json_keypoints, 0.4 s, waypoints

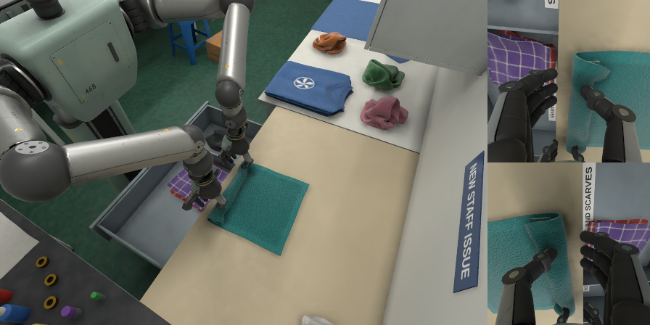R 515 -79 826, -1 3 -100, -100 0 1, 33, tips 0 -26 145, 23 24 146, 0 25 147, -23 24 147. L 511 97 827, -2 -1 -100, 100 1 -2, 32, tips 0 26 145, 23 -25 147, 0 -24 147, -23 -24 147. Base. Camera 832 -357 1592, -32 49 -81, 87 49 -4
{"right": {"points": [516.6, -81.6, 946.3, 541.5, -78.7, 826.0, 489.0, -78.5, 826.6], "thumb": [0.0, -25.5, 144.9], "index": [23.0, 24.4, 146.3], "middle": [0.0, 24.7, 146.8], "ring": [-23.0, 24.0, 146.9]}, "left": {"points": [513.3, 98.5, 946.7, 536.6, 96.9, 826.1, 484.9, 96.6, 827.3], "thumb": [0.0, 25.5, 144.6], "index": [23.0, -24.5, 146.7], "middle": [0.0, -23.8, 146.7], "ring": [-23.0, -24.5, 146.7]}, "base": [0.0, 0.0, 0.000]}

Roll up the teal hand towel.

{"right": {"points": [519.5, -81.6, 939.2, 544.2, -78.5, 818.9, 492.1, -78.5, 819.5], "thumb": [0.0, -25.3, 144.9], "index": [23.0, 24.3, 146.6], "middle": [0.0, 25.2, 146.8], "ring": [-23.0, 23.9, 146.9]}, "left": {"points": [516.8, 98.7, 939.4, 540.0, 97.0, 818.9, 488.5, 96.7, 820.0], "thumb": [0.0, 26.0, 144.6], "index": [23.0, -24.7, 146.2], "middle": [0.0, -24.4, 146.4], "ring": [-23.0, -24.1, 146.6]}}
